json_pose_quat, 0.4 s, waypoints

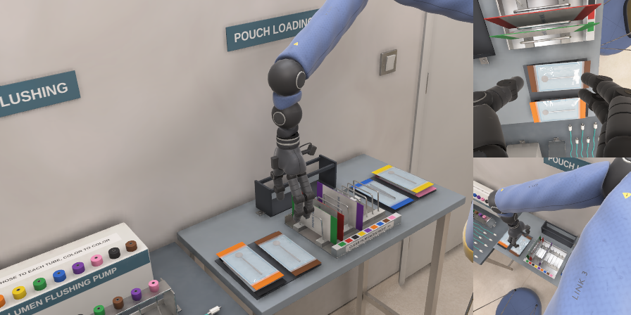R 644 -30 152, -1 -1 -100, -89 46 1, 94, tips 0 -59 177, 15 57 178, -15 58 178. Base. Camera 21 936 859, 57 -69 -44, -79 -61 -6
{"arm": {"position": [0.644, -0.030, 0.152], "rotation": [0.010, 0.519, -0.855, 0.003], "gripper": 0.094, "thumb": [0.000, -0.059, 0.177], "index": [0.015, 0.057, 0.178], "middle": [-0.015, 0.058, 0.178]}, "base": [0.000, 0.000, 0.000]}

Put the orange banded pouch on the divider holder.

{"arm": {"position": [0.661, 0.036, 0.152], "rotation": [0.002, 0.722, -0.692, -0.003], "index": [0.015, 0.058, 0.178]}}
